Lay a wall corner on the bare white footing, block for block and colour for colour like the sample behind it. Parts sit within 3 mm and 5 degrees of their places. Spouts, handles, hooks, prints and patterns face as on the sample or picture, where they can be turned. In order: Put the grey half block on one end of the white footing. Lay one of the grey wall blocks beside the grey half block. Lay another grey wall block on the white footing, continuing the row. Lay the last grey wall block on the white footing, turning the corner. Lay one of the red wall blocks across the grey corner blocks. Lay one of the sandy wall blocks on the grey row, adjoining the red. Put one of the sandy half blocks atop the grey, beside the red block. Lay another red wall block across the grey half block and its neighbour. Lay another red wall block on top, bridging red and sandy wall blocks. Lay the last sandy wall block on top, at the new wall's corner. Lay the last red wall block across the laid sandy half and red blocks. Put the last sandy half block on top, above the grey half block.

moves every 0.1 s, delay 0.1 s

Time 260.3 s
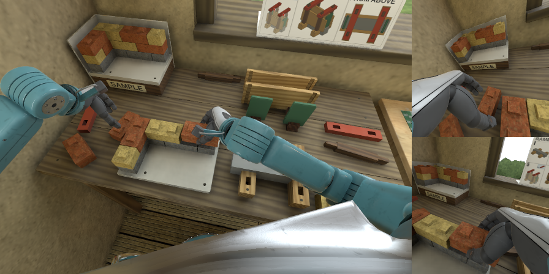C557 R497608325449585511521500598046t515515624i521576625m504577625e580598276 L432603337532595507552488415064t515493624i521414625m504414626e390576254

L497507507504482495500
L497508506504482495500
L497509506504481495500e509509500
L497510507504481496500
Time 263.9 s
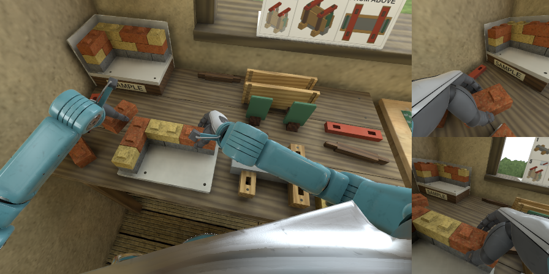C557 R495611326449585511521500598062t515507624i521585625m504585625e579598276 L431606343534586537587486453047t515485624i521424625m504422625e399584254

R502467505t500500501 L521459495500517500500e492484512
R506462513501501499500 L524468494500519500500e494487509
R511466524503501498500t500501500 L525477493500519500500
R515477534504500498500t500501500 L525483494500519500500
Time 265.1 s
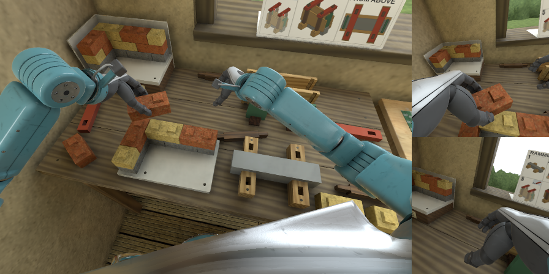C557 R510602360455587522522487597064t515508625i521586625m504586625e585589288 L462589334551586500524486404047t515485624i521424625m504422625e398577262

L525505494500519500500
L525507494500519499500
L525509494500519499500
L523511495500517500500
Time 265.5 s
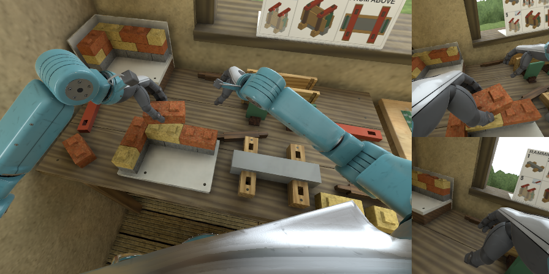C557 R511603361455587522523487597064t515508625i521586625m504586625e585589288 L473593331549586486497486401047t515485624i521424625m504422625e402577265

L521512495501515500500
L515513496500511500500
L507513498500506500500
L502509499
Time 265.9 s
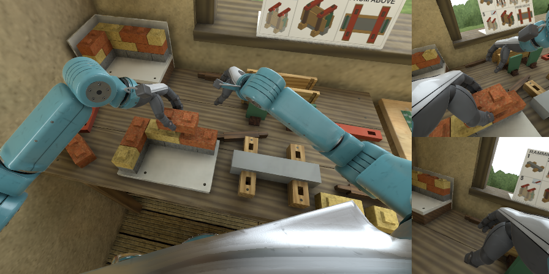C557 R511603360455587522523487597064t515508625i521586625m504586625e585589288 L479598329545586478480486403047t515485624i521424625m504422625e405579266

hold
R500500500
hold
hold
hold
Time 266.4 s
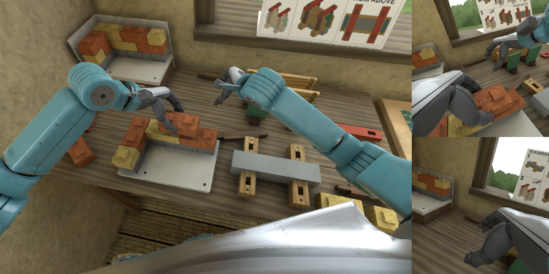C557 R511603361455587522523487597064t515508625i521586625m504586625e585589288 L479599329545586478480486403047t515485624i521424625m504422625e405579265

L500503500500500499500
L500506500501500498500
L500507500
L500506500
L500506500
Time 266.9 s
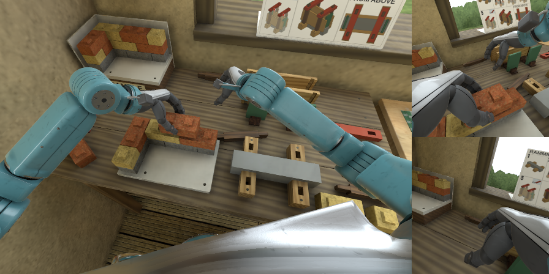C557 R511603361455587522523487597064t515508625i521586625m504586625e585589288 L479602329547586479480487403047t515485624i521424625m504422625e405581264

L500506500
L500505500t505463489
L499504500e498499500
Le498498501
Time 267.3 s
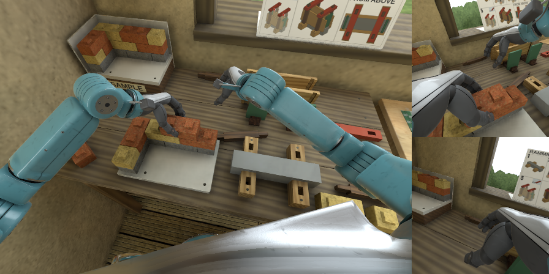C557 R511603361455587522523487597064t515508625i521586625m504586625e585589288 L480605329547586479480487403047t515485624i521424625m504422625e405582263

hold
hold
R503494499 L500501500t501480497i500513498m500508499
R509488497 Lt499500500i500501500m500501500
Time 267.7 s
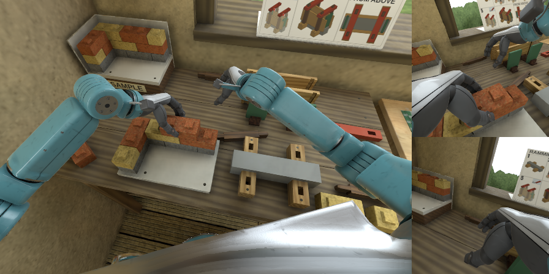C557 R511603360455587522522487597064t515508625i521586625m504586625e586588288 L479605329547586479480488403047t516485624i521424625m504422625e404581263

R522484493 L501500500t500501500i500499500m500499500
R536483489 L501499500t500501500i500498500m500498500
R545485486e545480484 L501498499t500501500i500498500m500498500
R548488485 L500496499t500502500i500497500m500497500
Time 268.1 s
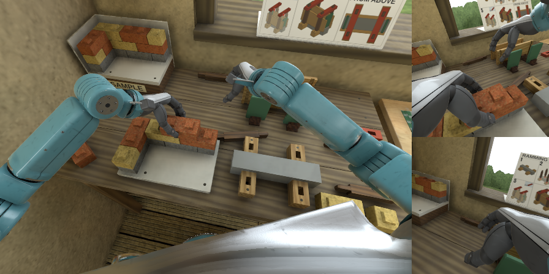C557 R522596357455586523523486596064t515508625i521586625m504586625e599583284 L479605329547586479480487403052t516488625i521422625m504421626e405581263

R549491484 L500490500t500507500i500491500m500491500
R549493483 L498484501t500506500
R549495483 L492476505501503504500t500503500i500495500m500496500
R548497484e546439468 L485472510502506508500
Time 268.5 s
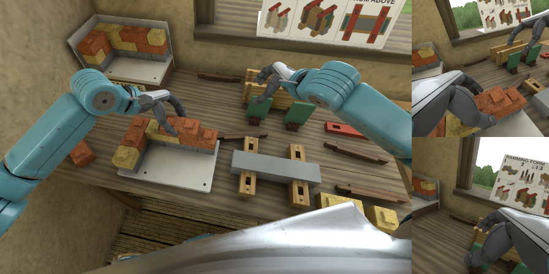C557 R543592350455586523523486596064t515508625i521586625m504586625e619569271 L479600329546586479480487403065t516493625i521413625m504412626e404578266

R538498486e535438475 L483478512503506509500i500501500
R527499489e520460479 L484489510503505508500
R522500490e508492475 L485496509503505507500
R524500490e502514468 L485497509503506507500
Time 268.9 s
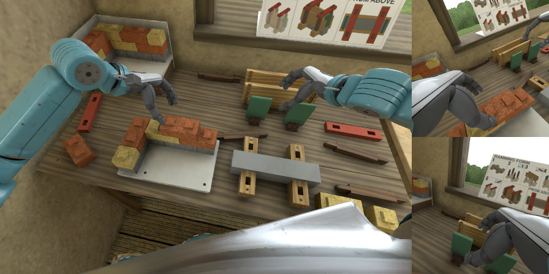C557 R557592345455586523522486597064t515508625i521586625m504586625e629552260 L472592334534592479473489404064t516493625i521414625m504413626e402571270

R533500487e499522456 L481497512504507509500
R543501483e498516448 L476499516506508512500
R549502480 L472501518507510514500
R550503479 L471503518507510514500
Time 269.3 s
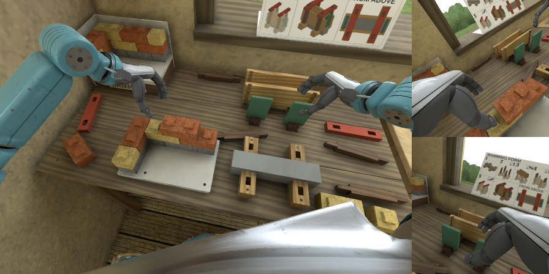C557 R572592338455586522522487597064t515508625i521586625m504586625e629559240 L462592340518597483464491407064t516493625i521414625m504413626e400566273

R549505479e490506454 L470505518508510513500
R548507479e484516459 L470506517509510513500
R546510478e479523465 L470507518509509513500
R544514478e481518472 L470508518509509513500
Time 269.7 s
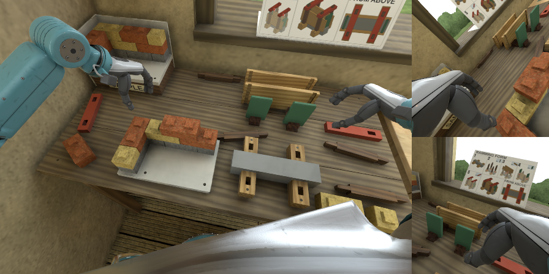C557 R593594329455586523523486596064t515508625i521586625m504586625e622564222 L449594348497600494452493412064t516493625i521414625m504413626e398562273

R535519482500499499500 L471509518510510512500
R526523487 L470510517511510512500
R514521493 L469511517511509512500
R505516497 L470512517511509512500
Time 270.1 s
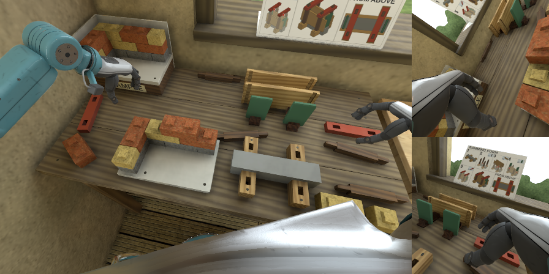C557 R607602322456587523522486596064t515508625i521586625m504586625e618567216 L435598356479597510441496419064t516493625i521414625m504413626e395562271

R501508500 L469512517512509511500
R500503500 L470512517512509510500
L472512515511508509500
L477510513509507508500
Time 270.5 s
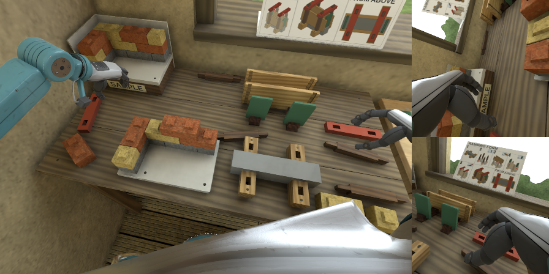C557 R607605322456587523522486597064t515508625i521586625m504586625e618568216 L422603364467590529432499427064t516493625i521414625m504413626e392563267

L483507509507505506500
L489505506505503503500
hold
L499501501
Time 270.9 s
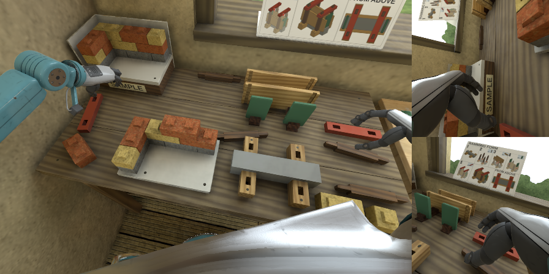C557 R607605322456587523522486597064t515508625i521586625m504586625e618568216 L415605368463584540427500432064t516493625i521414625m504413626e391564266

L500500500500500501500
hold
hold
B498502500
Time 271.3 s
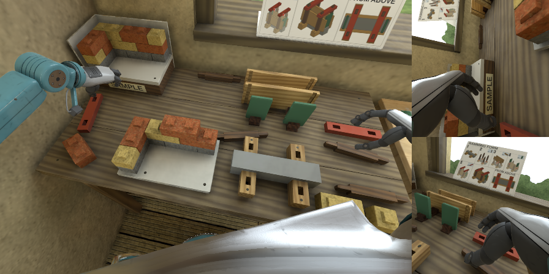C557 R607605322456587523522486597064t515508625i521586625m504586625e618568216 L415605368463584540427500432064t516493625i521414625m504413626e391564266

B491507500
B479514500
B467521501
B458526502
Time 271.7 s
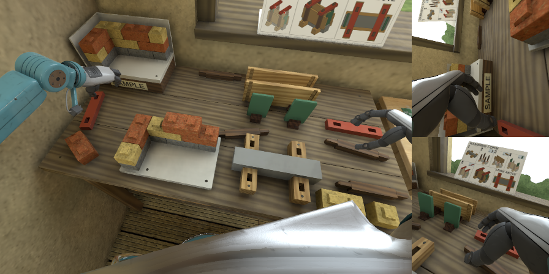C558 R607606322456587522522487597064t515508625i521586625m504586625e617568213 L415606367463584539427499432064t516493625i521414625m504413626e390564263

B453530502
B451532501
B453531501
B458527501
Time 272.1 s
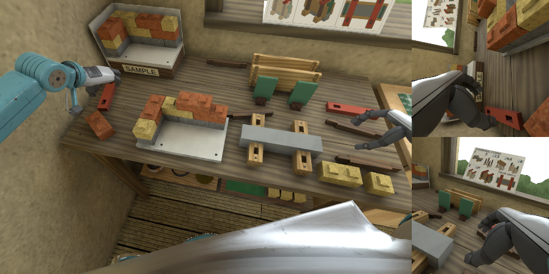C557 R607605322456587523522486597064t515508625i521586625m504586625e617568213 L415605368463584540427500432064t516493625i521414625m504413626e390564263

B465522501
B475516501
B487509501
hold
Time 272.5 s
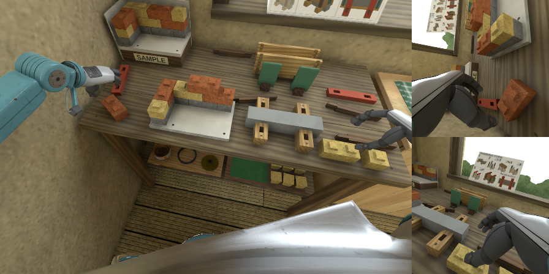C557 R607605322456587523522486596064t515508625i521586625m504586625e618568216 L415605368463584540427500432064t516493625i521414625m504413626e391564266

hold
hold
hold
hold
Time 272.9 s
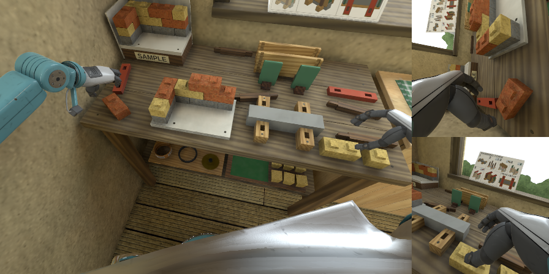C557 R607605322456587523522486597064t515508625i521586625m504586625e618568216 L415605368463584540427500432064t516493625i521414625m504413626e391564266

hold
hold
R500506500 L500506500
R500513499 L501513500
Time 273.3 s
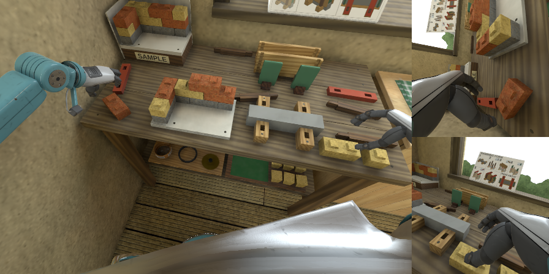C557 R607605322456587523522486597064t515508625i521586625m504586625e617568216 L415605368463584540427500432064t516493625i521414625m504413626e392564266

R501521499 L501521500
R501525499 L501524500
R501521500 L501520500
R500514500500501500500 L501512501
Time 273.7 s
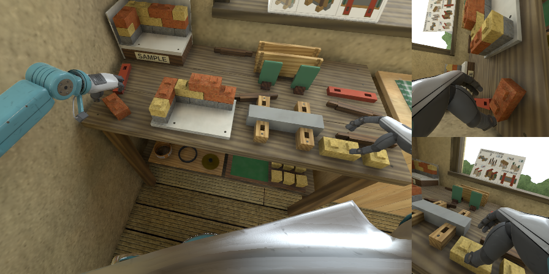C557 R607614321456587522522486597064t515508625i521586625m504586625e616571216 L415614368463584539427500432064t516493625i521414625m504413626e394568266

R500506500 L500506500
hold
hold
hold
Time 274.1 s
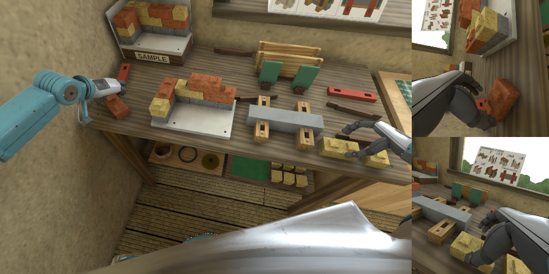C557 R607617321456587523523486596064t515508625i521586625m504586625e615572216 L416616368463584540427500432064t516493625i521414625m504413626e394568266

R500506500
R501513500
R501518500
R500519501t500502500i500498500m500497500
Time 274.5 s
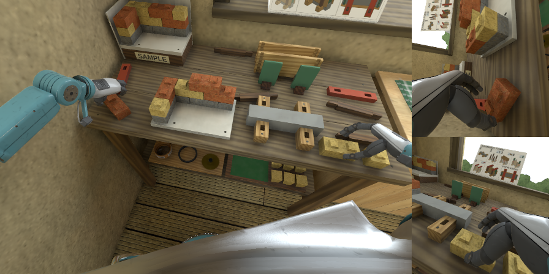C557 R607621321456587523523486596064t515508625i521586625m504586625e614574217 L416616368463584540427500432064t516493625i521414625m504413626e394568266

R500516500t500504500i500495500m500495500
R500511500
R500506500t500504500i500495500m500495500
R500504500t500504500i500501500m500495500
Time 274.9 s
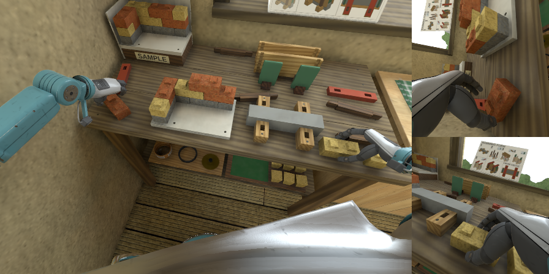C557 R607626322456587523523486596055t515511625i521582625m504581625e613576218 L416616368463584540427500432064t516493625i521414625m504413626e394568266

Rt500504500i500501500m500495500
Rt500504500m500495500
Rt500505500i500496500m500498500
Rt501519497i500486498m500494498
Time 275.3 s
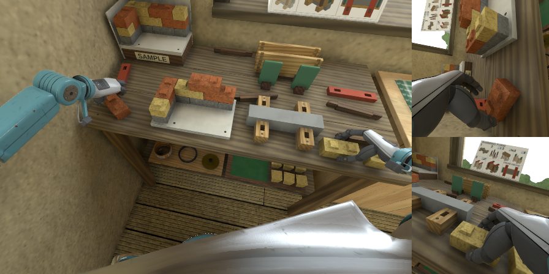C557 R607627322456587523523486596052t516513625i521582625m504578626e613576218 L416616368463584540427500432064t516493625i521414625m504413626e394568266

Rt502532492i499478496m500490497
Rt502536490i499478495m501487496
Rt502537489i499476495m501484496
hold
hold
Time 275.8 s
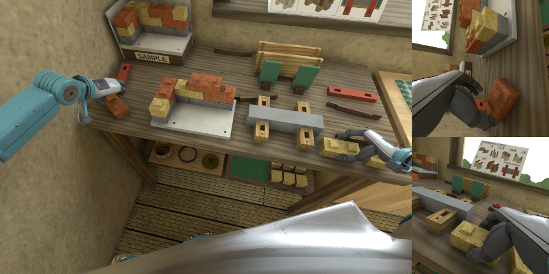C557 R607627322456587523523486596046t516516625i520578625m504577625e613576218 L416616368463584540427500432064t516493625i521414625m504413626e394568266

R500495500
R500488500
R496475503
R489462506
R480454510
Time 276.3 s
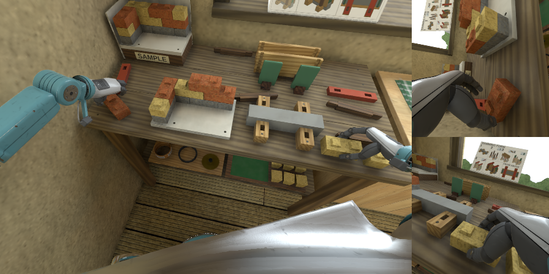C557 R606620322456587523523486596047t515516625i520578625m504577625e615573217 L416616368463584540427500432064t516493625i521414625m504413626e394568266

R472455516
R465460520
R460464522
R456469522
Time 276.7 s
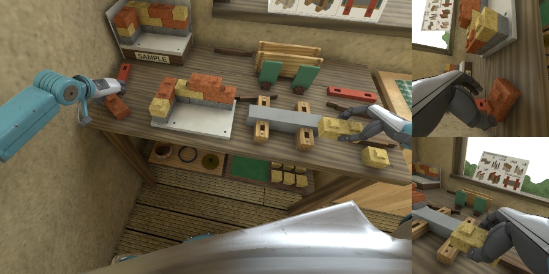C557 R594603329456587523523486596047t515516625i520578625m504577625e619572225 L416616368463584540427500432064t516493625i521414625m504413626e394568266

R455472522
R454475522500499501500
R452477522
R451479522
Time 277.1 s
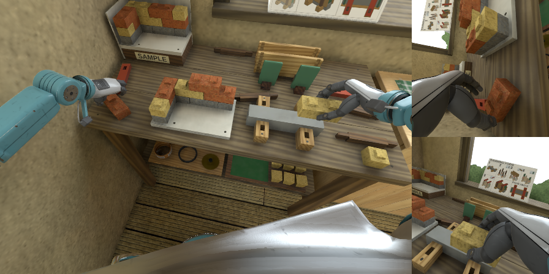C557 R574592339456587522522487597047t515516625i520578625m504577625e622573244 L416616368463584540427500432064t516493625i521414625m504413626e394568266

R451480522
R452482521e498485559
R456485519e491488555
R458487518e479504550
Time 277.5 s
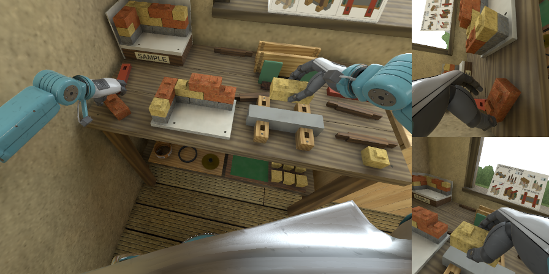C557 R554584348456587522522487597047t515516625i520578625m504577625e621568268 L416616368463584540427500432064t516493625i521414625m504413626e394568266

R454487519e464519549
R449487521t504537489i500477495m500485496
R447487522
R446488521
